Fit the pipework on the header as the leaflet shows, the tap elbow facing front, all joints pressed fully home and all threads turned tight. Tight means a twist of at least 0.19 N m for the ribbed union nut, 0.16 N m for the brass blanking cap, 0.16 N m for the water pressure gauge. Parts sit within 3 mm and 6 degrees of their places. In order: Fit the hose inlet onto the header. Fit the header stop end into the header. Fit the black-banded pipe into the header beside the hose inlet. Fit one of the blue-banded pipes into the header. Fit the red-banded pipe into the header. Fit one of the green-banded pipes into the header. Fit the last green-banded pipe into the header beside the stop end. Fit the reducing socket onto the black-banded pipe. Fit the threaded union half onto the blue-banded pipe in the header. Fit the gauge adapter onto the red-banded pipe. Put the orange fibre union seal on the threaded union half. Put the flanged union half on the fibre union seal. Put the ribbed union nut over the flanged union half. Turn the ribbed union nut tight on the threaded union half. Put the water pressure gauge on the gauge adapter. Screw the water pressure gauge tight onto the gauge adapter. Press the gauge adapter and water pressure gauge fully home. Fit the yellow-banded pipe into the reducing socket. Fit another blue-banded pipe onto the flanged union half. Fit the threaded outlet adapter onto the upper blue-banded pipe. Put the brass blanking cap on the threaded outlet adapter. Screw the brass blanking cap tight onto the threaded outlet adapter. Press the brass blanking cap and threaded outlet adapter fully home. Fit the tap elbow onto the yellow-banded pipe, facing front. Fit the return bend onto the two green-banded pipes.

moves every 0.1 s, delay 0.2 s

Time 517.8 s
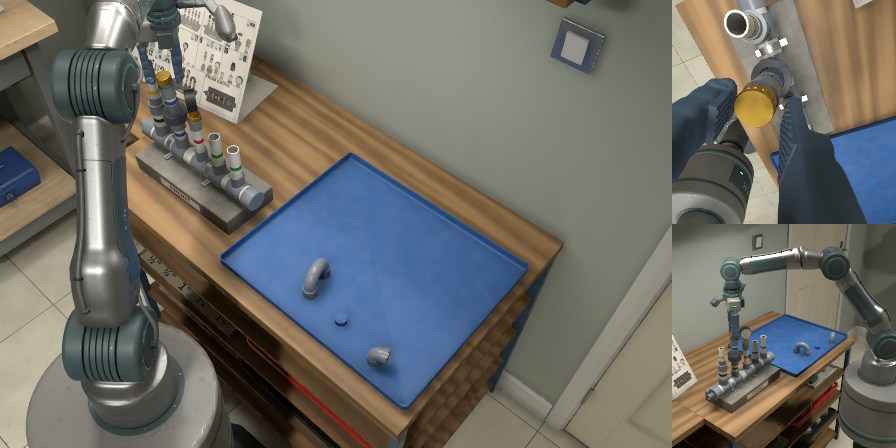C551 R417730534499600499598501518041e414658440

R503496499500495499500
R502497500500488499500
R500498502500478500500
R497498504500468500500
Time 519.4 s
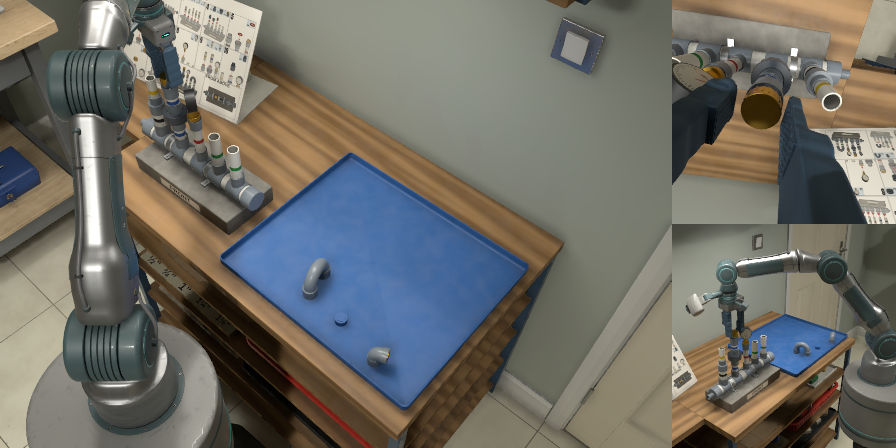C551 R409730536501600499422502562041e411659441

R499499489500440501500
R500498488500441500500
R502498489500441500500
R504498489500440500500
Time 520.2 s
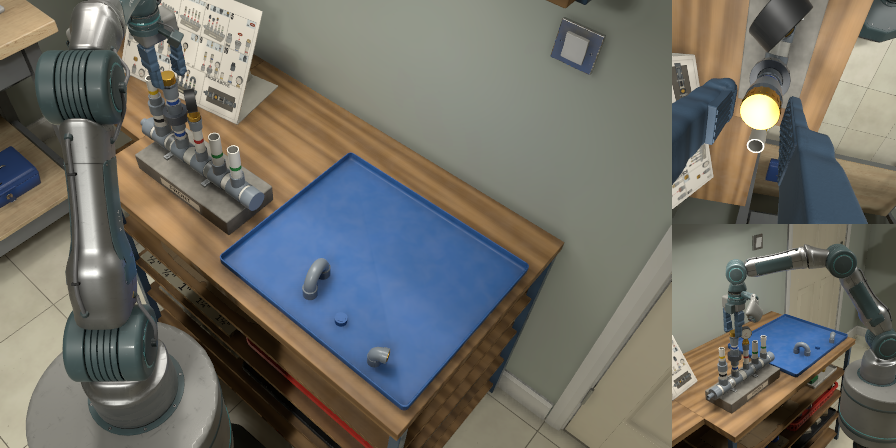C551 R411730529500600500446500416041e412654434

R510499498500440500500
R510499500500440500500
R510498501500440499500
R509498503500441499500
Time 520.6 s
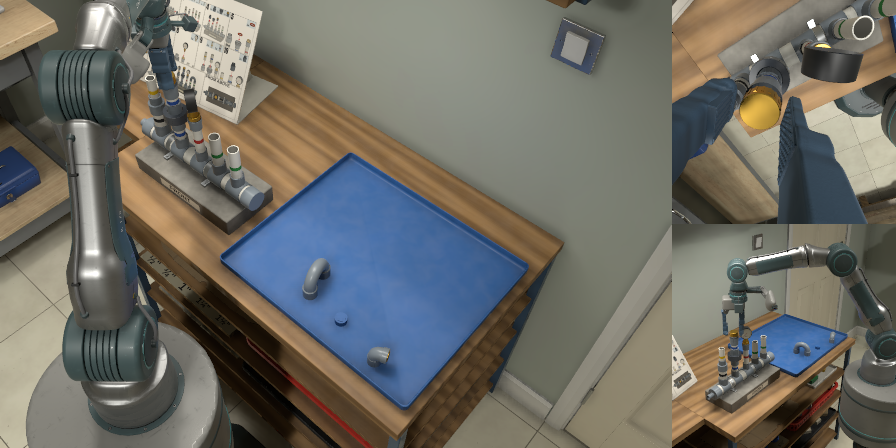C551 R415730528499600499527500404041e413654434

R507499504501444499500
R506499505501451500500
R504498504500461500500
R502498503500472500500
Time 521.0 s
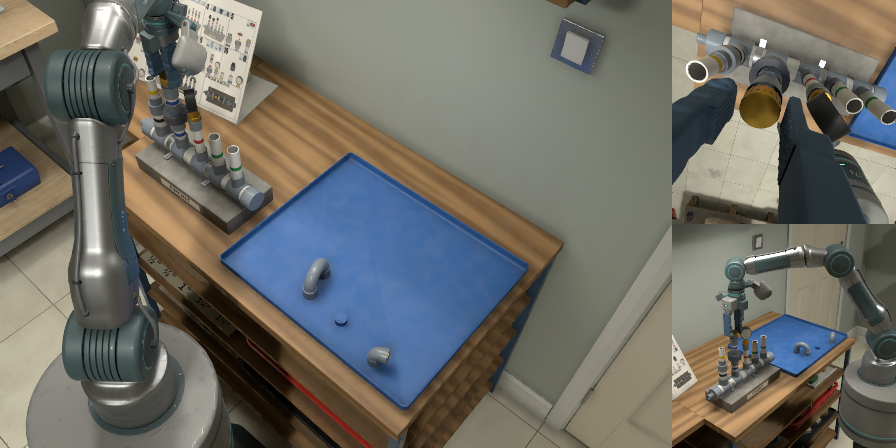C551 R418730530500600499586500450041e414655436

R501499502501482499500
R500499500
R499498499500498500500
hold
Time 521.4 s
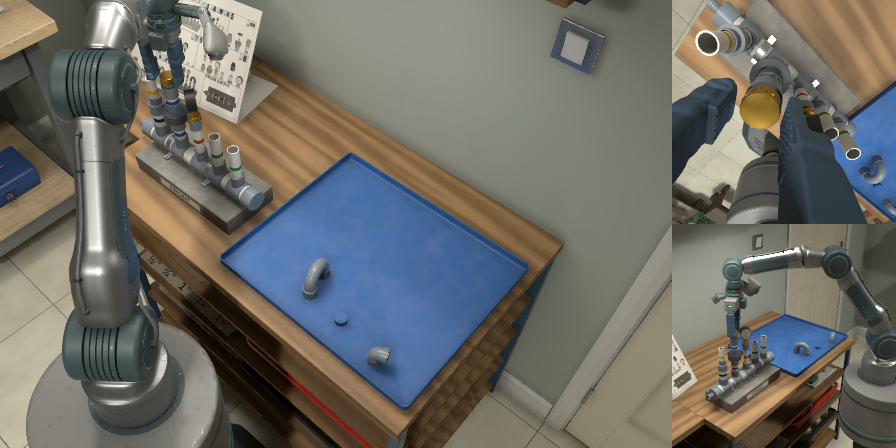C551 R418730532500600499597499477041e414656437

hold
hold
hold
R499499498501500500490
R498499499
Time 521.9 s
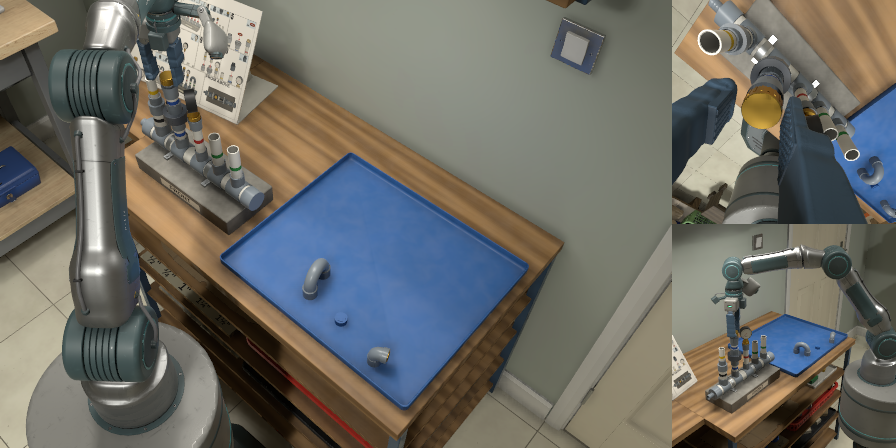C551 R418729532500600499597500476041e414656438

R498499499
R499500499500500500494
R499501498
R499502498500500500490
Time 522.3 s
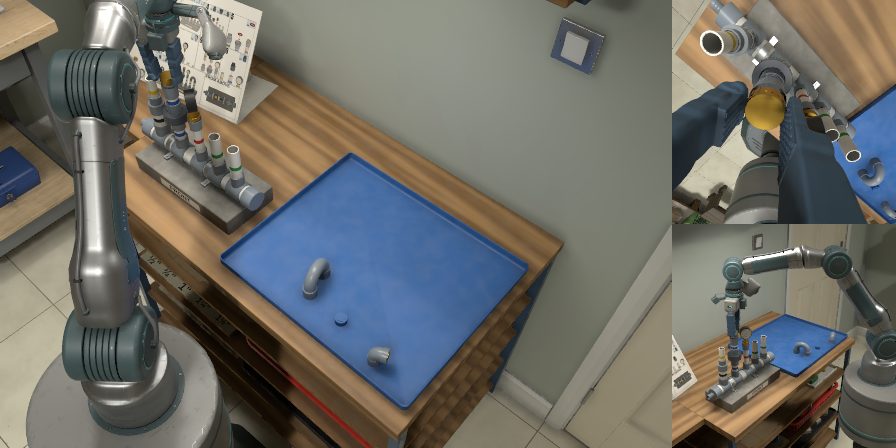C551 R417730532500600499597500476032e414656438

R499503498500500500490
R500504498500501500490
R499504497500506500500
R499505496500512500500
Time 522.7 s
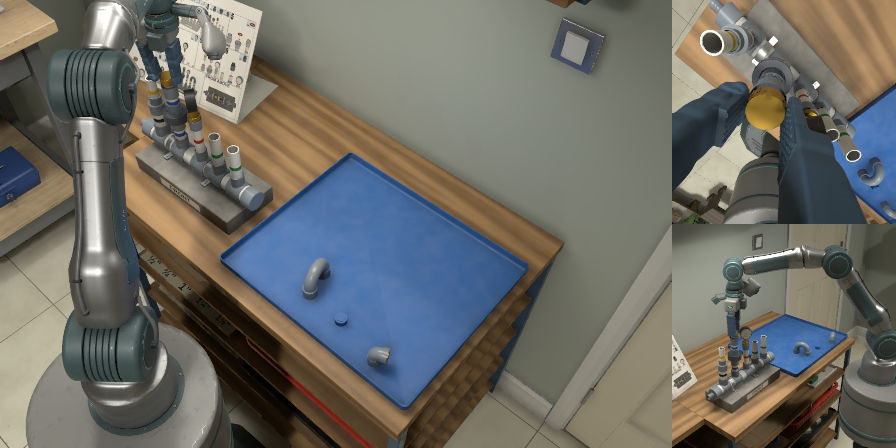C551 R417730532501600500597499476032e414656437

R499505496499519500500
R498505495499526501500
R497505495499534501500
R496505494499540500500
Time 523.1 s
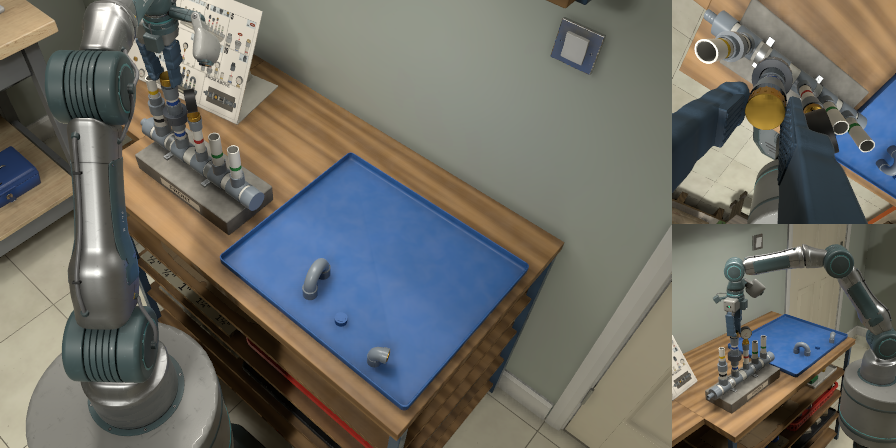C551 R417730531500600500589500453031e414655437

R495505494499545500500
R494505494499549500500
R493505495500552500500
R493505497499552500500
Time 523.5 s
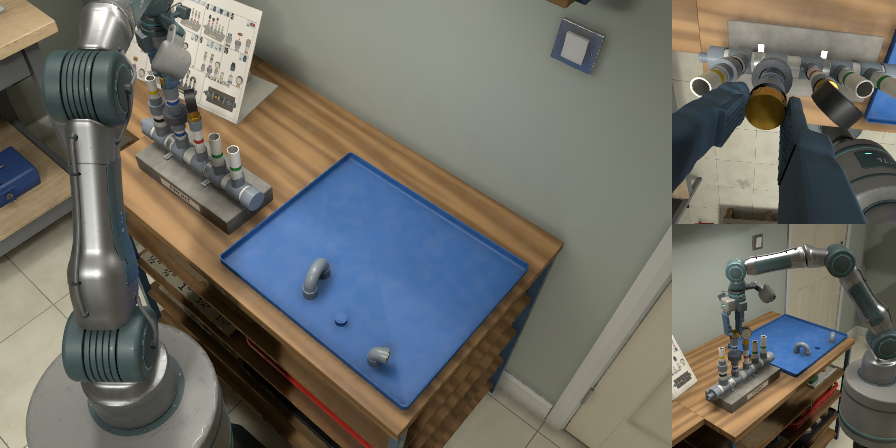C551 R415730529501600500547500412031e413654435

R493505498499552501500
R493505500499552501500
R493505500500552501500
R494505502500552500500
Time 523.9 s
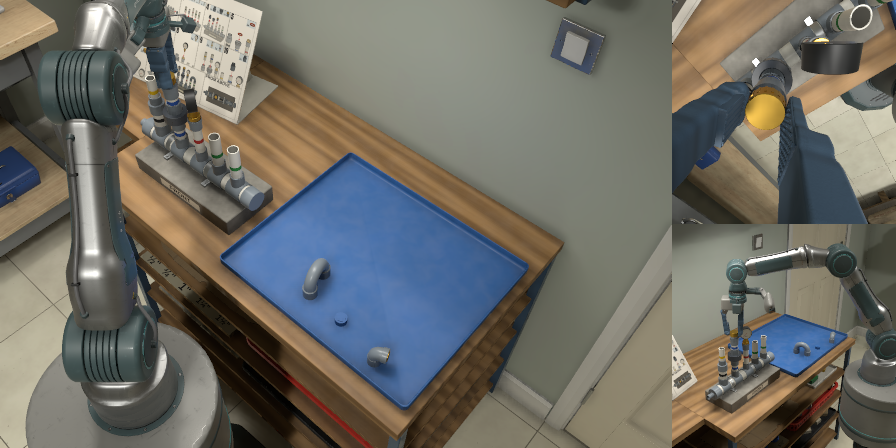C551 R413730529501600500485500401031e412654435

R495505503500552500500
R496505504499552501500
R497505505500552501500
R498505505500552501500
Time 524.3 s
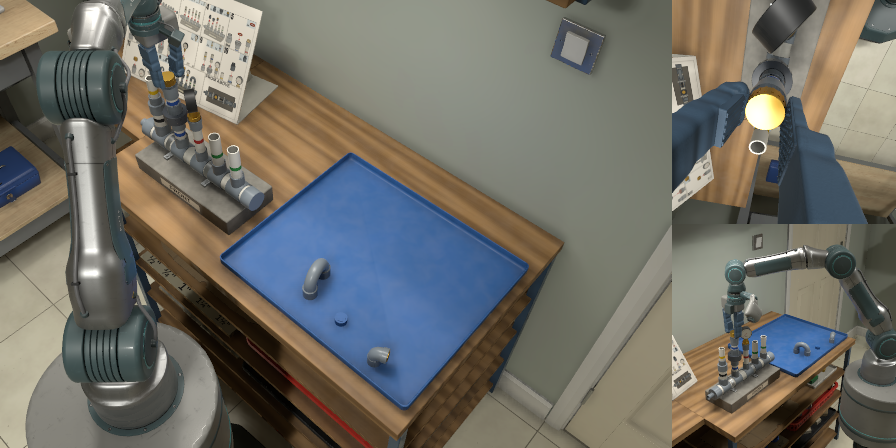C551 R410730531501600499418500442031e411655437

R499505505500552500500
R500505505500552500500
R502505505500552500500
R504505505500552500500
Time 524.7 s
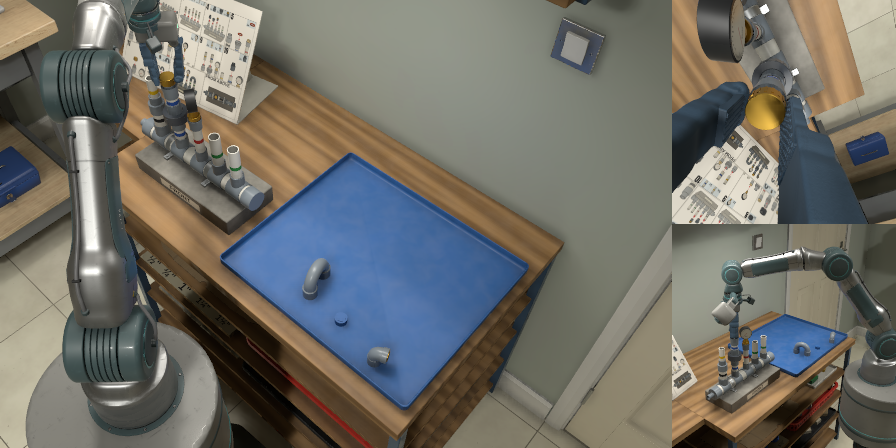C551 R409730533501600499401501510031e411657439

R505505505500552500500
R506505504500552500500
R507505503500552500500
R507505501500552500500
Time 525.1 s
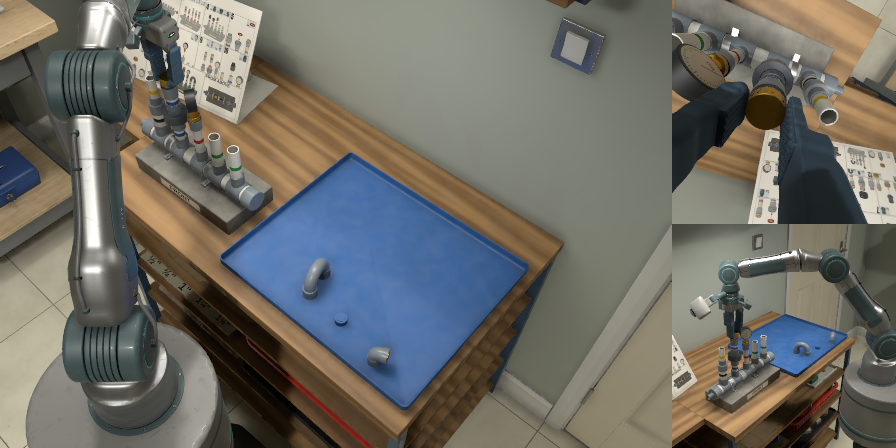C551 R410730536500600499432500573031e412659442

R508505500499552500500
R508505499499552499500
R508505497499553499500
R507505495499553499500
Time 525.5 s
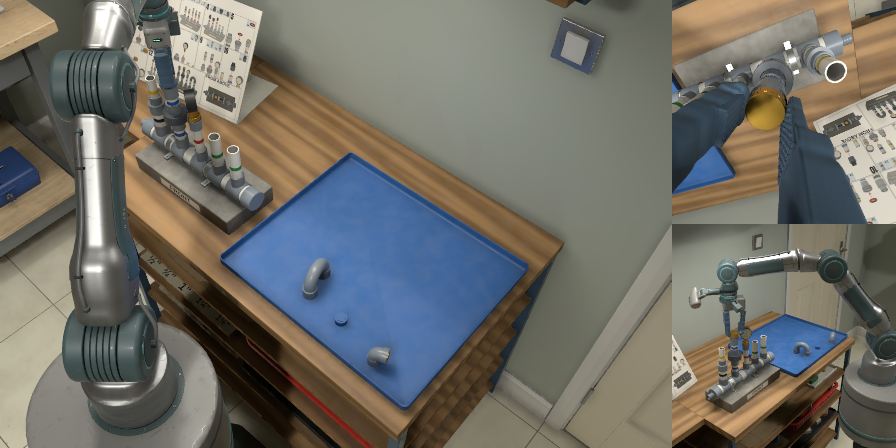C551 R413730537499600500487500599031e412660442

R507505494499552500500
R507505494499551500500
R505505493499549500500
R504505493499545499500
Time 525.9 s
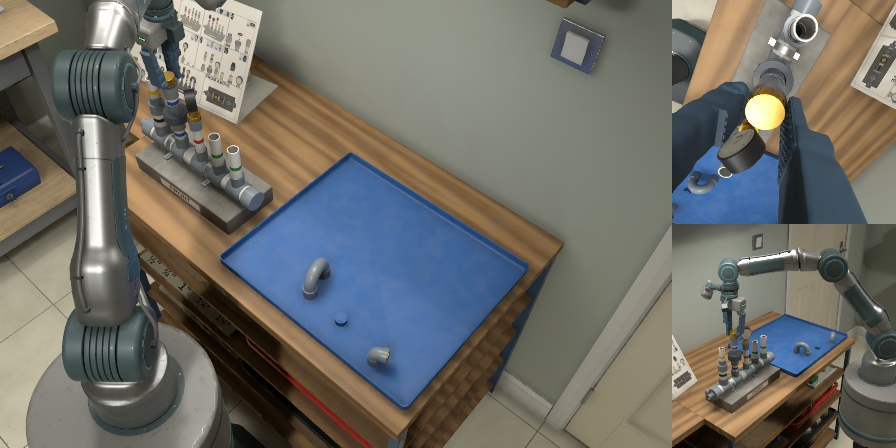C551 R416730536499600500563500577031e414659441

R503505493499538499500
R502505494499531500500
R501505494499524500500
R500505495499518500500
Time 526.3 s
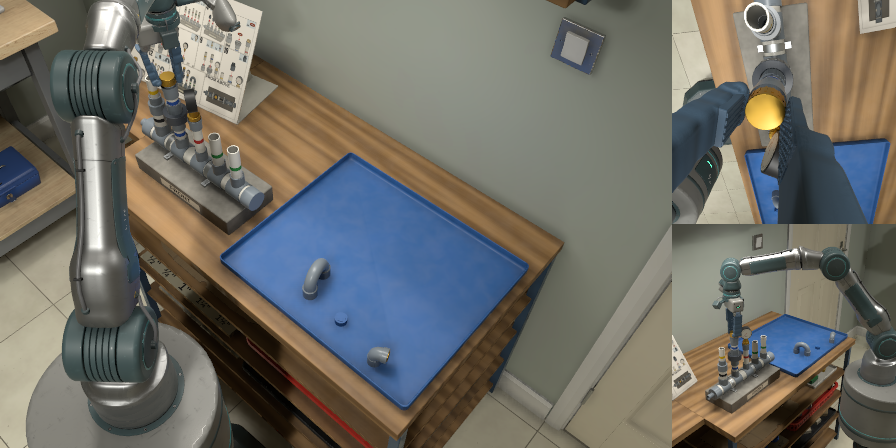C551 R417730534500600500594500534031e414657439

R500505496499510500500
hold
hold
R500503499499500500510
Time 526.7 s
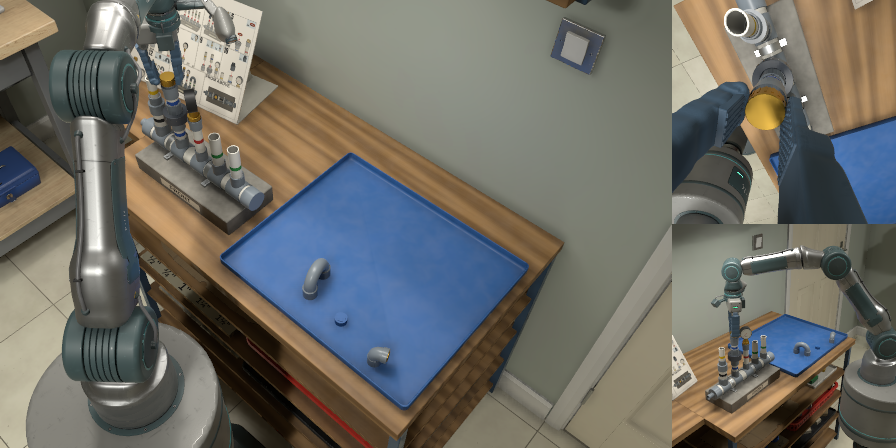C551 R417730533500600500598500518031e414657439

R501501499
hold
hold
R502499498500500499500
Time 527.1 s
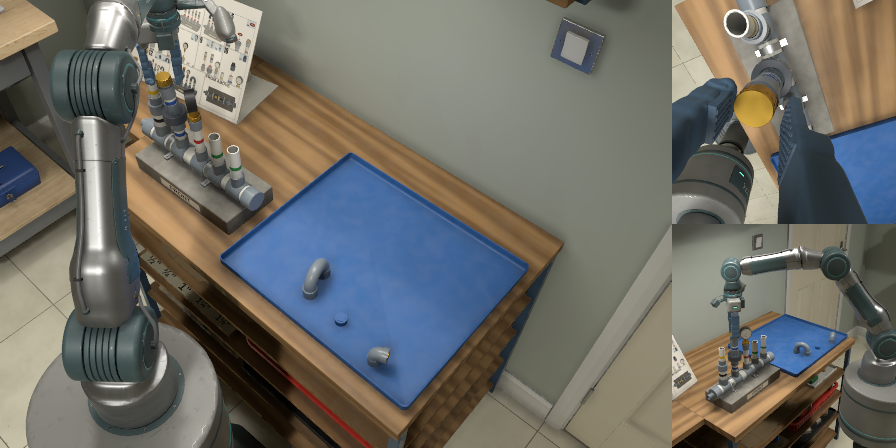C551 R417730534499600500598501518042e414657439

R503497499500499499500
R502495500500492499500
R501498501500483500500
R498499503500472500500
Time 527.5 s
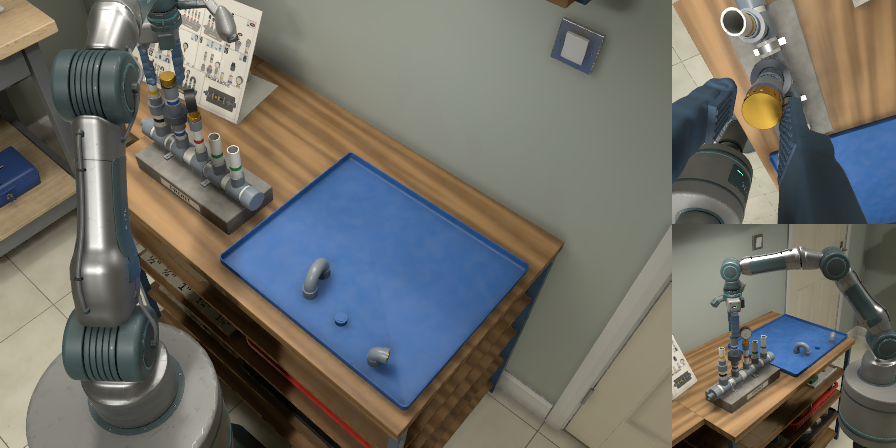C551 R418730534500600499598500521042e414658440

R497499504501463500500
R495498505501453500500
R494498505501445500500
R492499505500441500500
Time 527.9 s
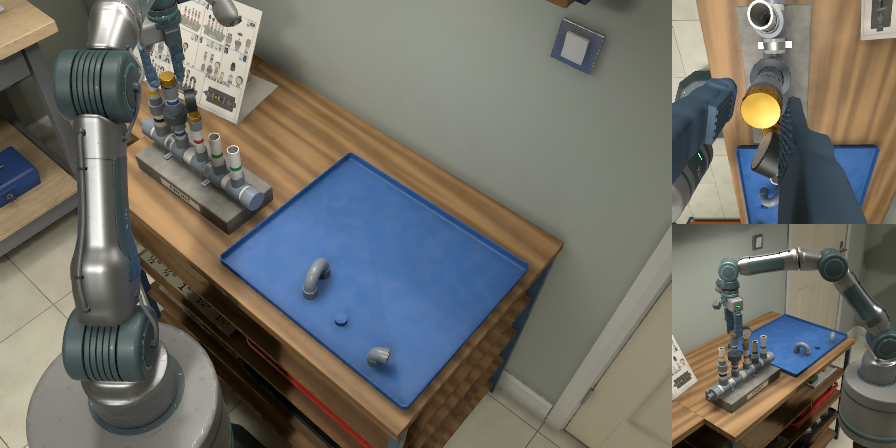C551 R417730536500600499576500565042e414659441

R490499503500440500500
R490499500501441500500
R490498498501441501500
R491498496501440501500
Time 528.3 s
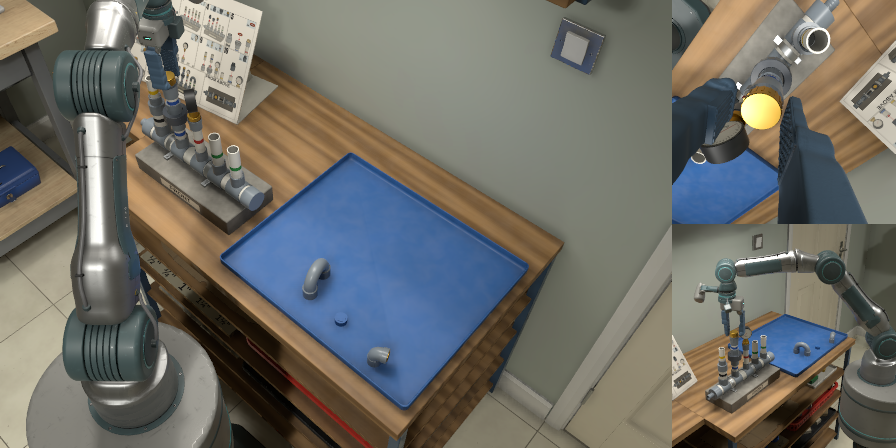C551 R413730538501600499504501600042e412660443

R491499495500440501500
R492498493500440500500
R493498491500440500500
R495498489500440500500
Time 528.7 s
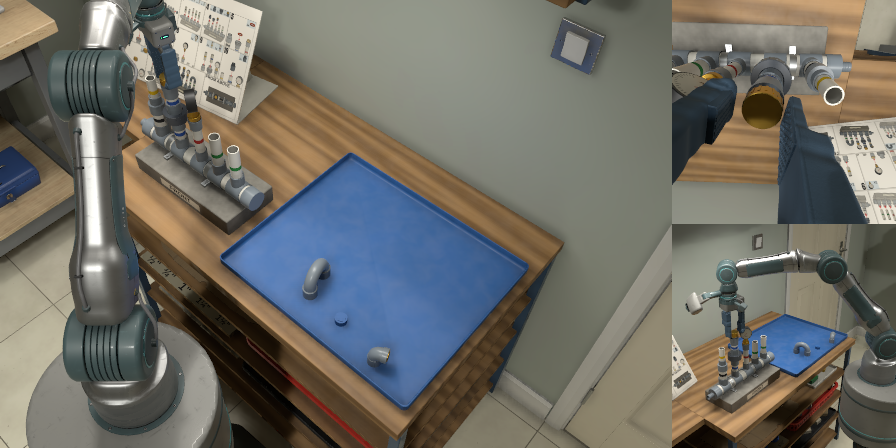C551 R410730537501600499428501570042e411659442

R497499488500441501500
R499499488500441501500
R501499488500441501500
R503498489500440500500
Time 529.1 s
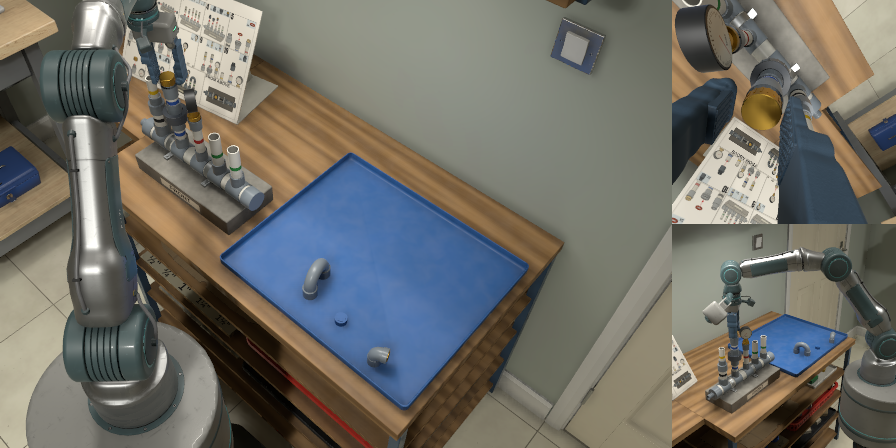C551 R408730533500600499400500494042e411657438

R505498490500440500500
R507499491500440500500
R509498492500441500500
R510498494500441500500
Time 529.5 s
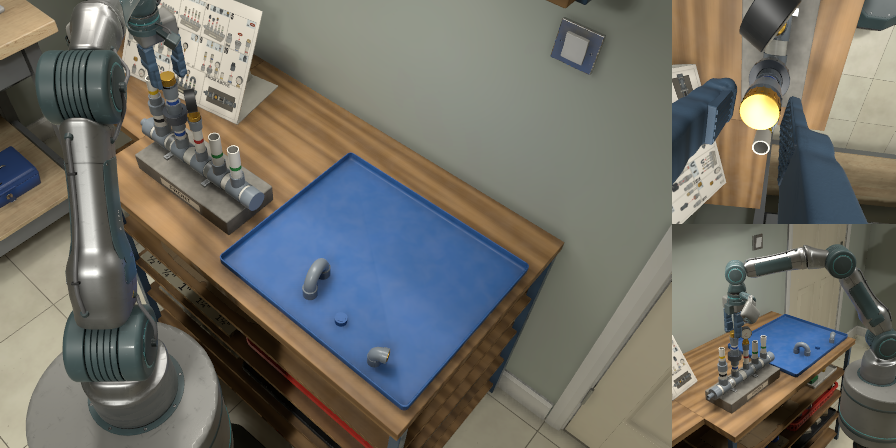C551 R410730529500600500438500422042e411654435

R510498496500440499500
R510499499500440499500
R510499500500440499500
R510499503500440500500
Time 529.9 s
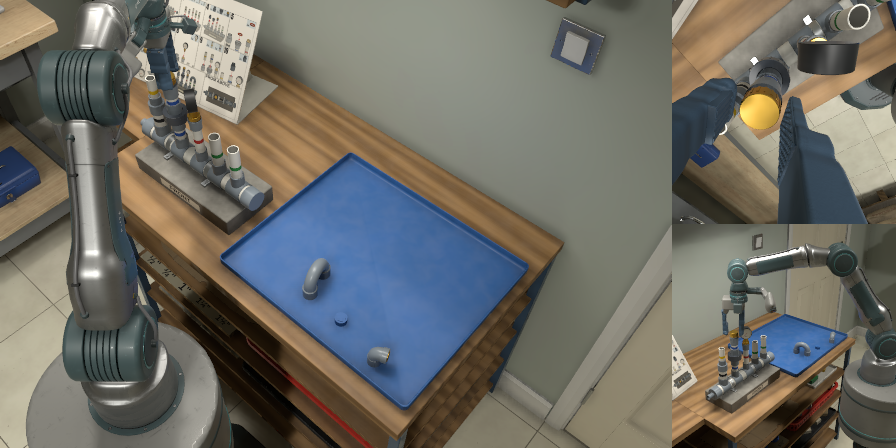C551 R414730528500600500516500401042e413653434

R508498504500442500500
R506499505500448499500
R504499505501456499500
R503498503501466499500
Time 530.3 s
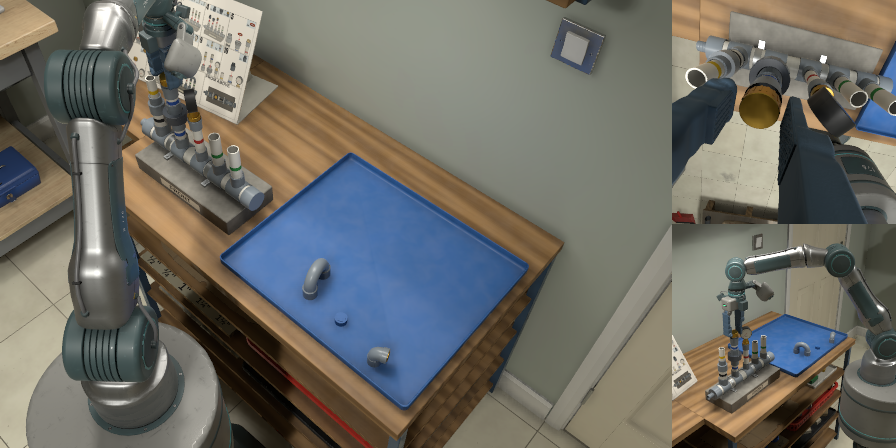C551 R417730530500600499582500442042e414655436

R502498502501476500500
R500499501500487500500
R499499500
hold
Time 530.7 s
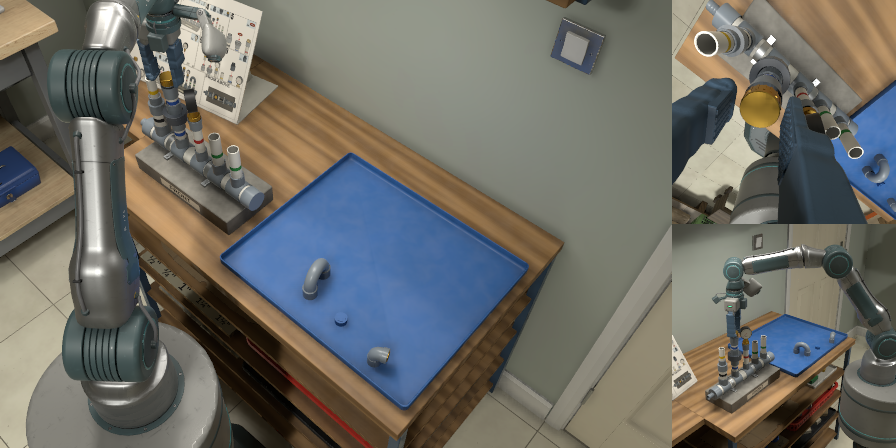C551 R418730532500600499597500476042e414656438

hold
hold
hold
R499499499500500500490
R498498499
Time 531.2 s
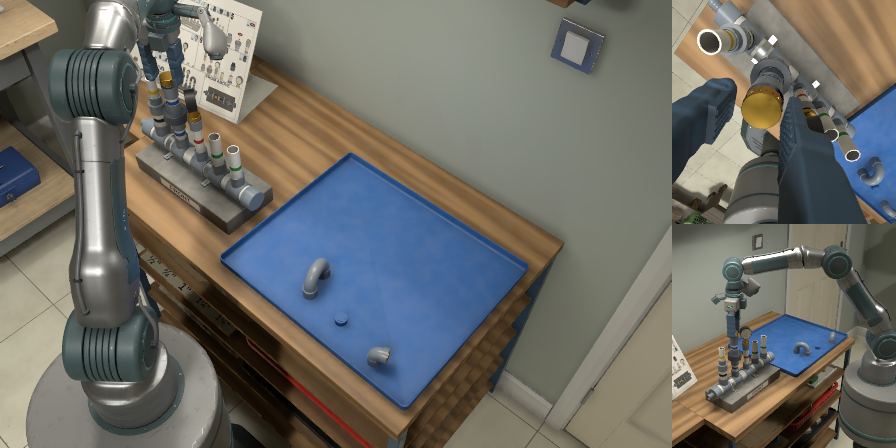C551 R418730532500600499597500476042e414656438

R498499498
R499500498501500500494
hold
R499501498500500500490
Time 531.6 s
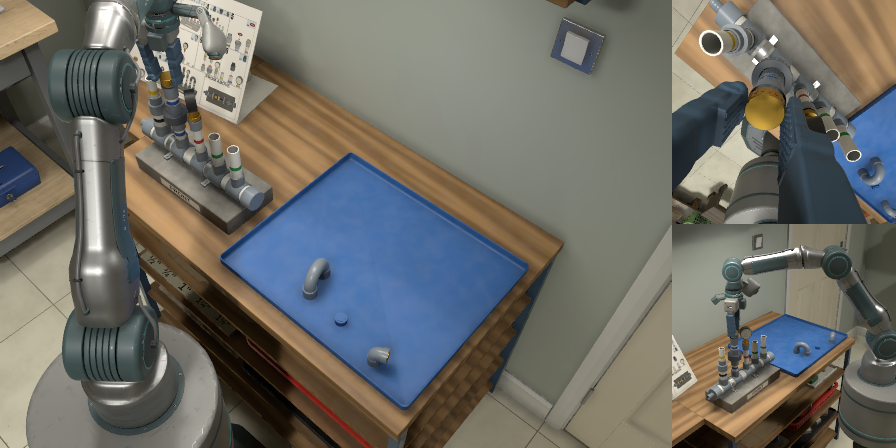C551 R417730532500600499597499476032e414656438

R499503499500500500490
R500503498500501500490
R500504497500506500500
R499505497500512500500
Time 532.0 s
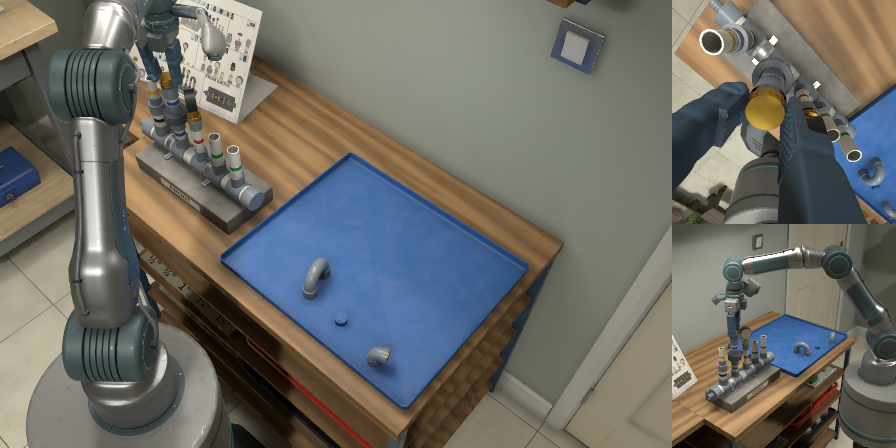C551 R417730532501600500597499476031e414656437

R498505496500519500500
R498505495499526500500
R497505494499534500500
R496505494499540501500
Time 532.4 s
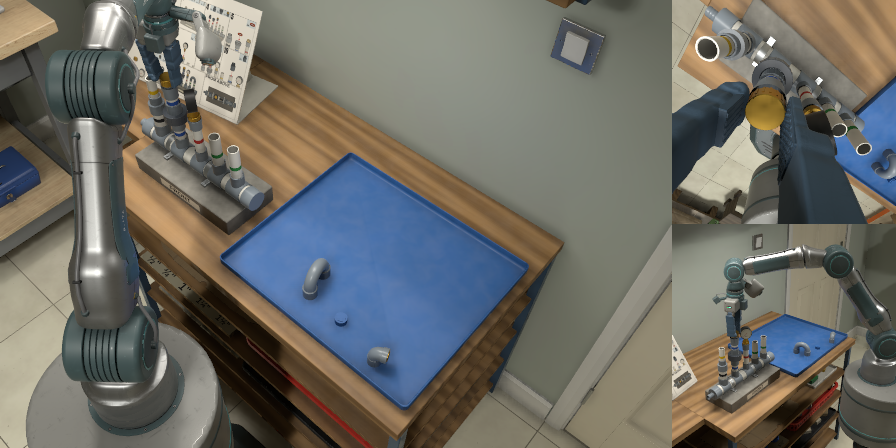C551 R417730531501600500591499458031e414655437

R495505494500546500500
R494505495499549500500
R493505495499551500500
R493505496499552501500
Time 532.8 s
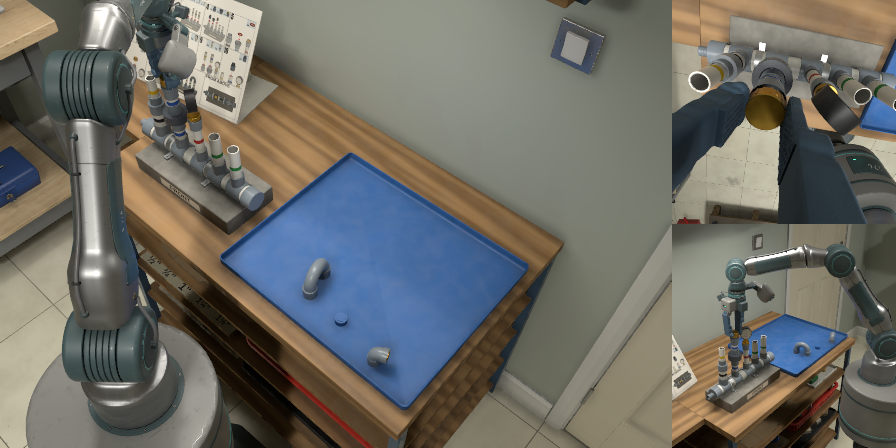C551 R415730529501600500554500416031e413654435

R493505498500552501500
R493505499500552501500
R493505501499552501500
R494505502499552501500
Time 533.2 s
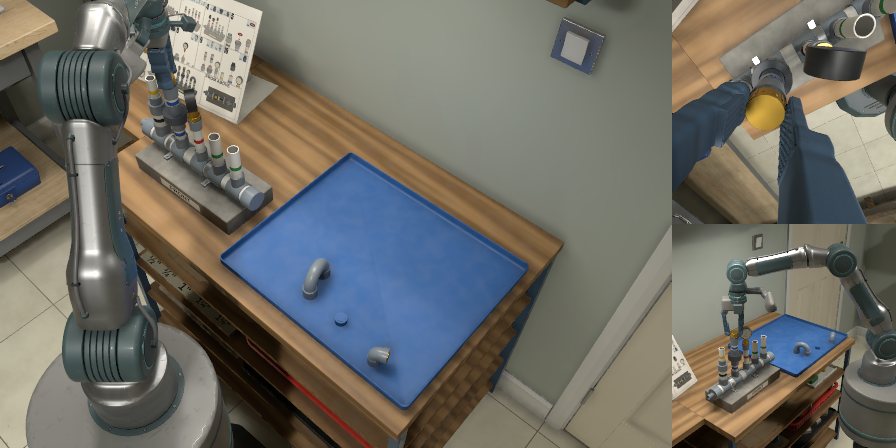C551 R412730529501600500485500401031e412654435

R495505503500552500500
R495505503500552500500
R497505504500552500500
R498505505500552501500
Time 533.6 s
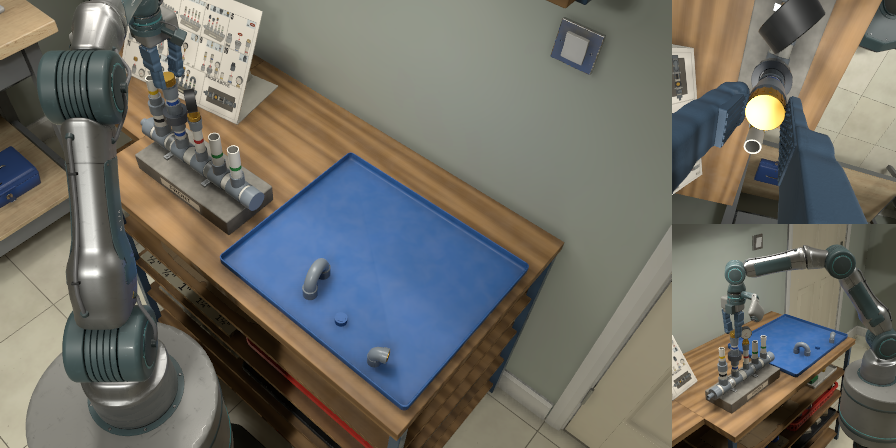C551 R410730530501600499424500435031e411655437

R500505506500552501500
R501505506500552500500
R502505505500552500500
R503505505500552500500
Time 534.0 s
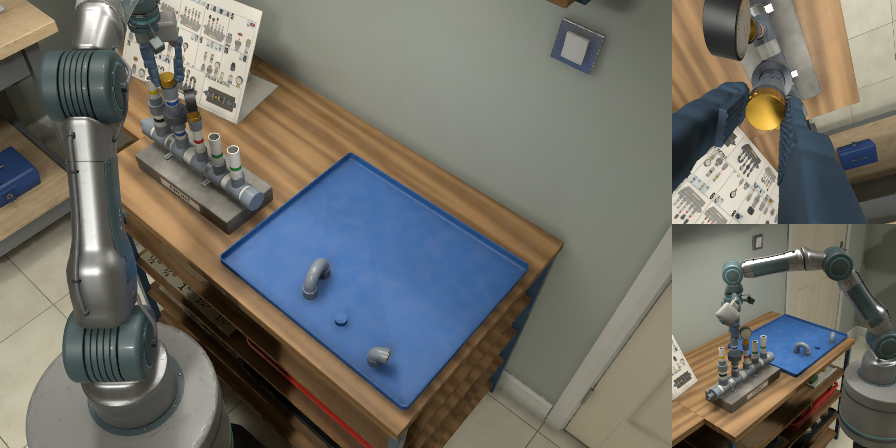C551 R409730533500600499400500501031e411657440

R505505504500552500500
R506505504500552500500
R507505502500553500500
R507505501499553500500
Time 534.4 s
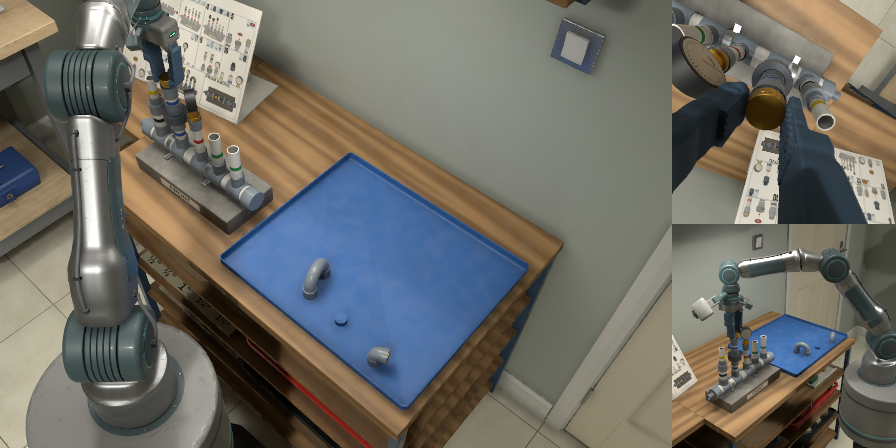C551 R410730536500600499425500567031e412659442

R508505500499552499500
R508505499499552499500
R508505497499552499500
R508505496499552500500
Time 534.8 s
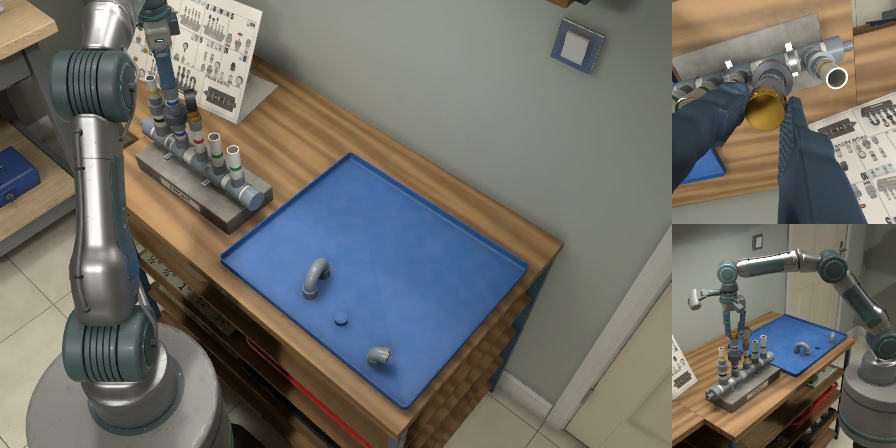C551 R413730537500600500488500599031e413660443

R507505494499552500500
R507505493499551500500
R505505493499548499500
R504505493499545500500
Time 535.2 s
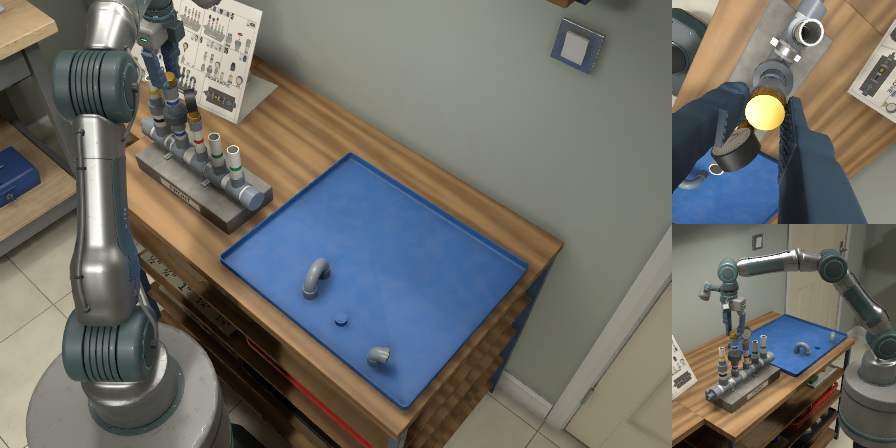C551 R416730536500600500557500582031e414659441

R503505493499539500500
R502505493499532500500
R501505494499524500500
R500505495499517500500
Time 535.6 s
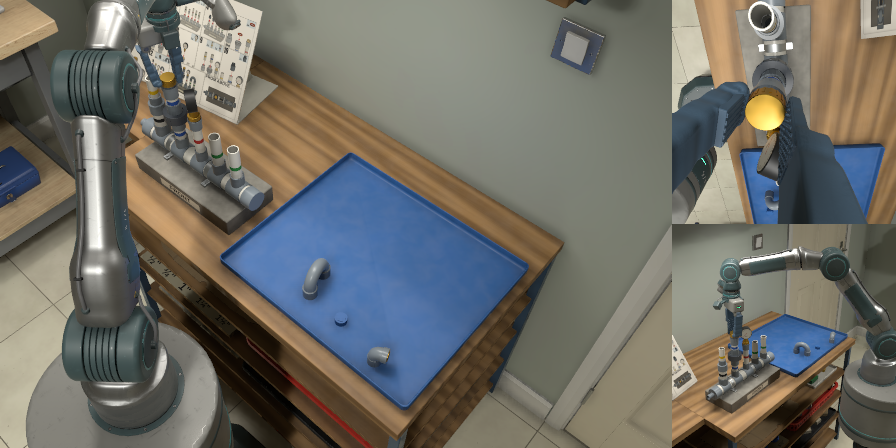C551 R417731535500600500591500542031e414658440

R500505497499509500500
hold
hold
hold
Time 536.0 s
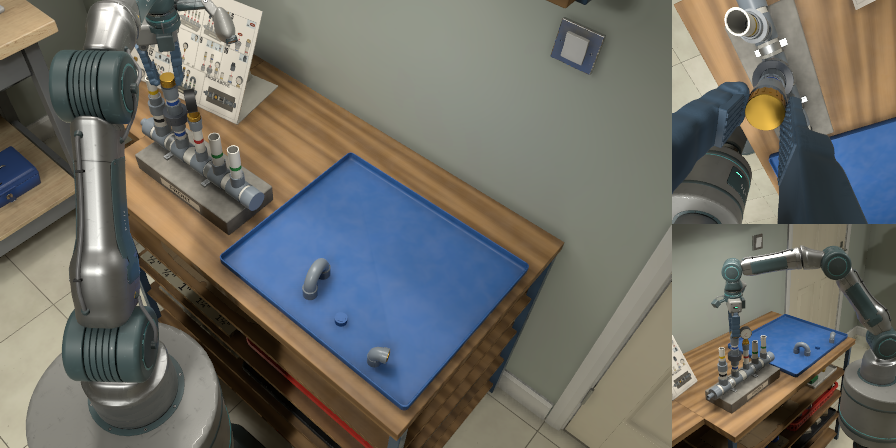C551 R417731533500600500598500518031e414657439

R500503498499500500510
R501501499
hold
R501501498500500499503
R502499498
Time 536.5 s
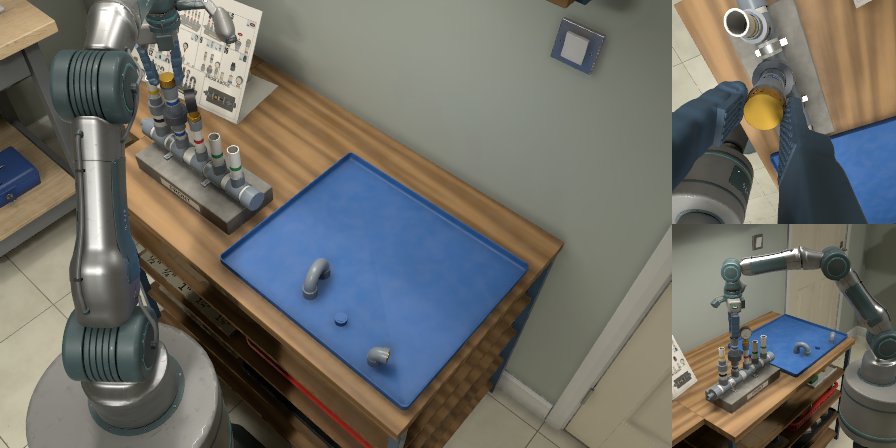C551 R417730534500600499598501518042e414658440

R503495499501499500500
R502495500500492500500
R501498501500483500500
R498499503500471500500
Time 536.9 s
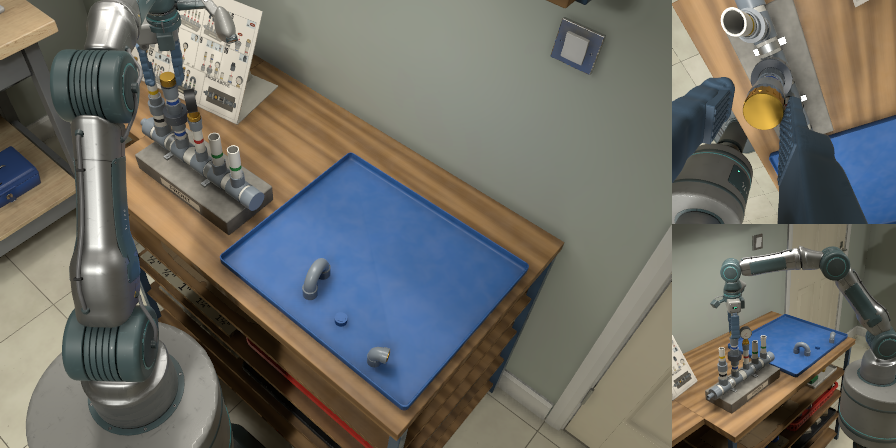C551 R418730534500600499598500518043e414657439

R497499505501461500500
R495498506501450500500
R493499505500442500500
R491499504500438500500
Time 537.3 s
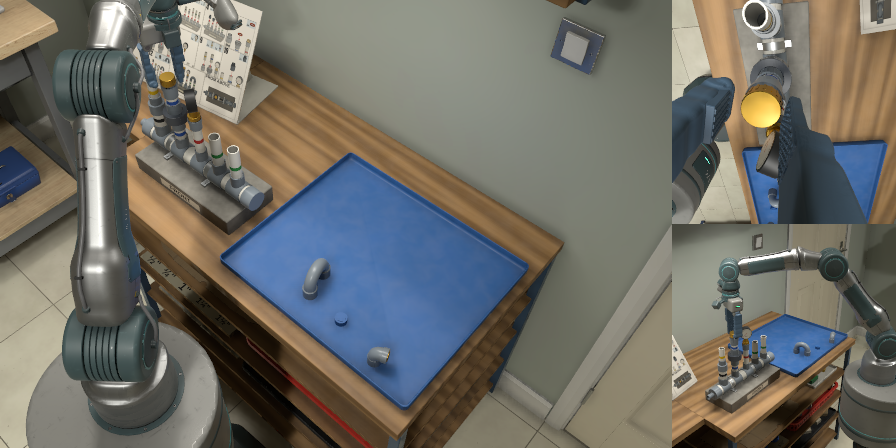C551 R417730536500600499581500559043e414659442

R490499502501437500500
R489498500501437501500
R490498497501438501500
R490498496500438500500
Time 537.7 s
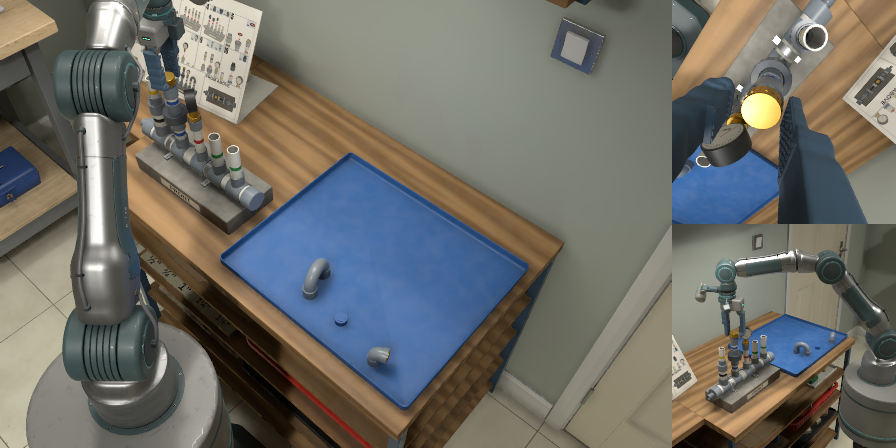C551 R414730538501600499508501600043e412660443

R491498493501437500500
R492498491500437501500
R494499489500439501500
R496499490500445500500
